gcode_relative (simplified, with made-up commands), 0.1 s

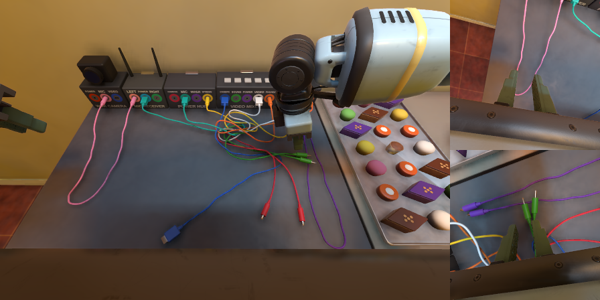R 476 -183 65, -3 -34 -94, -100 9 0, 24. L 415 355 186, 35 0 -94, 1 -100 0, 25. Base. Head 0 55. Camera 193 0 429, 57 0 -82, 0 -100 0

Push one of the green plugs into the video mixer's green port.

T1 G91 G1 X-1.0 Y-6.9 Z-3.1 A0.5 B0.0 C-0.1 S20.7
